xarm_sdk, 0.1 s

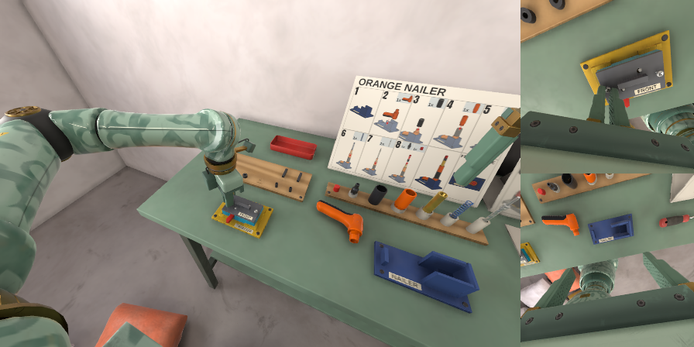R 469 -199 280, -1 -1 -100, 0 -100 1, 110. L 459 241 48, -1 1 -100, -55 -83 0, 8. Base. Head 24 43. Camera 200 33 448, 67 29 -69, 40 -92 0
right.set_servo_cartesian([468.9, -199.4, 279.6, 179.7, 0.3, 0.0])
right.set_gripper_position(850)
left.set_servo_cartesian([459.3, 241.3, 48.0, -179.8, 0.5, -33.5])
left.set_gripper_position(63)
base.move(0.0, 0.0, 0.0)
head.move(23.6, 43.3)

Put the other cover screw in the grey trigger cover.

right.set_servo_cartesian([469.2, -199.5, 279.4, 179.7, 0.4, 0.0])
left.set_servo_cartesian([461.2, 243.0, 47.4, -179.8, 0.6, -60.0])
left.set_gripper_position(47)
base.move(-0.2, 0.2, 0.0)
